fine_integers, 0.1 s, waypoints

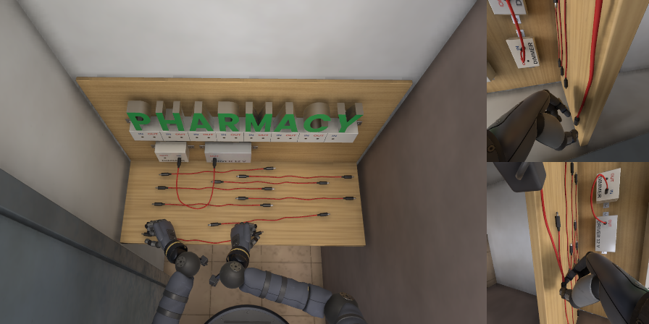R 457 -12 38, 30 -61 -73, 89 45 -1, 2, tips 14 34 124, 16 56 126, 7 45 63, -10 43 56, -22 42 51. L 454 335 24, 3 82 -57, -100 0 -6, 16, tips 15 -25 125, 15 -69 126, 7 -43 74, -10 -41 66, -22 -39 59. Base. Camera 190 21 1287, 39 1 -92, 2 -100 0
45720,-1167,3815,12894,20928,-5155,168,1429,3371,12429,1610,5587,12618,670,4491,6283,-1018,4270,5569,-2179,4175,5060,45394,33485,2411,-16521,15987,8030,1579,1480,-2501,12452,1492,-6863,12593,665,-4297,7400,-1016,-4058,6577,-2173,-3910,5941,0,0,0

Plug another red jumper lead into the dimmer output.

45703,-1133,3795,12890,20925,-5161,0,1621,4374,12143,1767,4538,12250,668,4485,6306,-1054,4212,5632,-2135,4175,5058,45424,33281,1197,-15709,16589,7583,794,1478,-3017,12450,1495,-6257,12585,660,-4307,7422,-1022,-4008,6617,-2148,-3911,5945,32,0,-5
